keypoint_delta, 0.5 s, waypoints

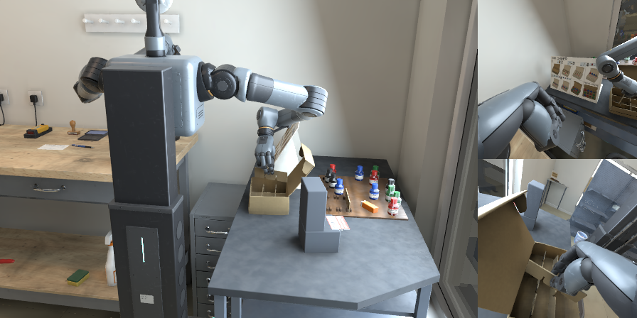R 126 599 1592, 19 98 -8, -37 0 -93, 0, tips 17 39 124, 24 55 125, 6 54 125, -13 42 58. L -189 328 1803, 14 95 -29, -74 -9 -67, 0, tips 24 -44 80, 23 -47 124, 6 -44 75, -13 -40 67. Base. Camera 723, 0 33 94, 100 0 0

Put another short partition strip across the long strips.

R498528507493501493500498491t500505499i500497499m500497498r500500501 L500500500t500500500i500500500m500500500r500500500 B500500500
